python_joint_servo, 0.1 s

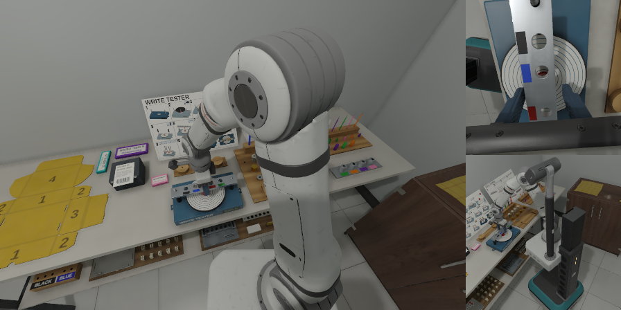R joints -38 18 125 0 37 113, 384 254 957, 0 0 -100, 96 27 0, 56. Torso joints 514. Base. Camera 3 150 1544, 68 0 -74, 0 -100 0
arm.servo_j([-0.666, 0.313, 2.181, -0.003, 0.649, 1.971])
arm.gripper.move(0.056)
torso.move(0.514)
base.move(0.000, 0.000, 0.000)

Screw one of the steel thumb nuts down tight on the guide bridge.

arm.servo_j([-0.664, 0.292, 2.177, -0.003, 0.675, 1.969])
